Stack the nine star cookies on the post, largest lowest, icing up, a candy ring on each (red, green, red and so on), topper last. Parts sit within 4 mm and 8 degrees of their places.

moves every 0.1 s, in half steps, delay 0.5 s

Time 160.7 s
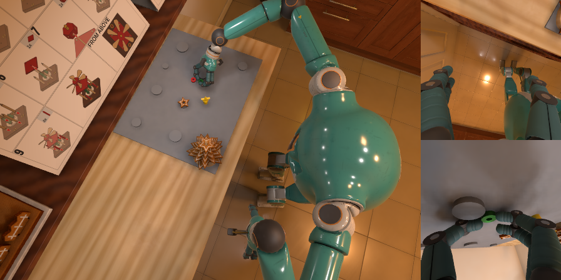C572 R494762408463582456558484420017t500480628i512515630m488513629e582681443 L537707242499600500510500599126t500575645i512426647m488426647e561683181

R502462485t500504499m500500501
R505448471498502501500t500502499i500495498m500501501
R509440450500504500500
R512436432500504500500t500502499
R512436417500504500500i500496498e500472493
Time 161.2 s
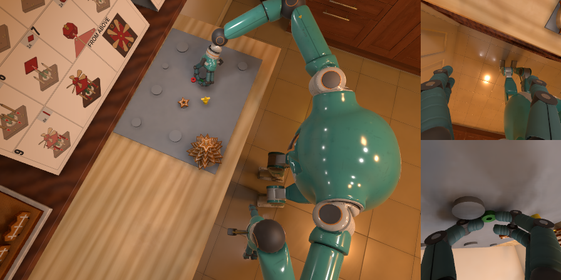C572 R494761408463582457558484420015t500480629i512514631m488510629e583680443 L537707242499600500510500599126t500575645i512426647m488426647e561683181

R512438408499506498500e494468490
R513442403
R513444400499504498500
R512446401498506501500
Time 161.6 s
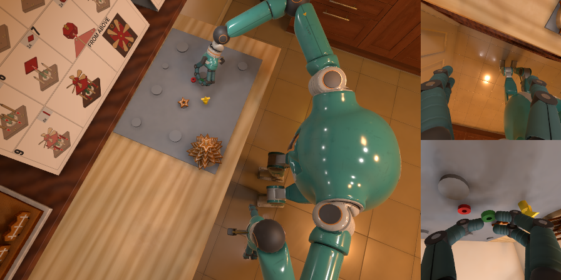C572 R495749399462582457556484419015t500480629i512514631m488511630e586676443 L537707242499600500510500599126t500575645i512426647m488426647e561683181

R510446402498506501500
R511444399499504498500e457466468
R509446400499504498500e451462459
R506448400500506500500e450460453
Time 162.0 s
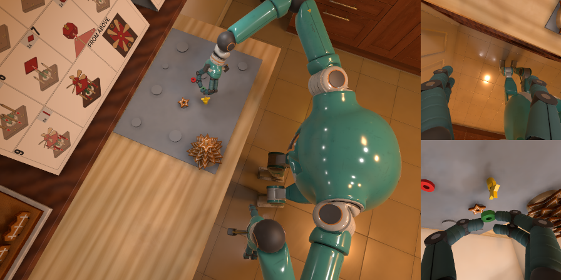C572 R498736380461582458554484417015t500480629i512514631m488511630e583670440 L537707242499600500510500599126t500575645i512426647m488426647e562683181

R506450400500506500500e449460447
R504450399498506501500e449458440
R502454400497506499500e450458434
R500468408e455464434
